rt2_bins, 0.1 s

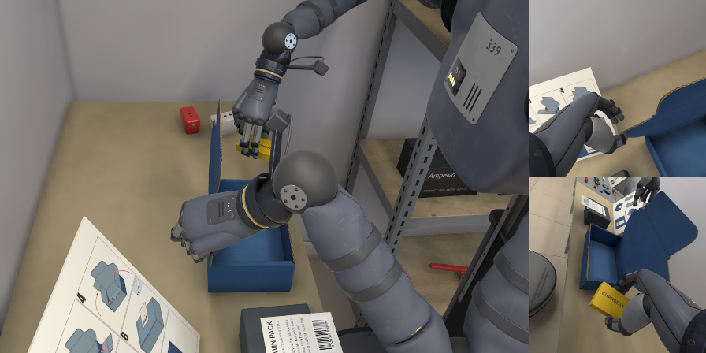R 385 -260 121, 0 0 -100, 46 89 0, 46, tips 15 16 124, 24 76 125, 6 76 125, -10 43 56, -22 42 51. L 474 94 205, 2 -38 -92, -100 -6 0, 22, tips 15 -28 124, 24 -65 125, 6 -66 126, -10 -40 66, -21 -39 60. Base. Camera 457 594 723, -9 -78 -63, -100 4 8

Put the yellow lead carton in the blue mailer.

0 129 148 128 128 129 140 172 128 128 128 128 128 128 128 128 128 128 128 128 128 128 128 128 128 128 128 128 128 197 128 128 128 128 128 128 128 128 128 128 128 128 128 128 128 128 128 128
